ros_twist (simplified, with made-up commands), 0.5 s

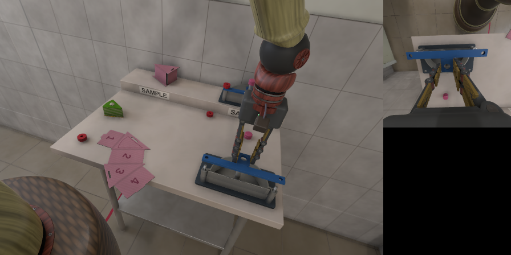R 513 -227 125, 0 0 -100, -30 95 0, 32. Camera 111 -290 515, 66 39 -64, 57 -82 8

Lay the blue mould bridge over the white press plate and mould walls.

twist: {linear: {x: -0.001, y: -0.001, z: -0.040}, angular: {x: -0.01, y: 0.00, z: -0.01}}
gripper: {position: 0.000}
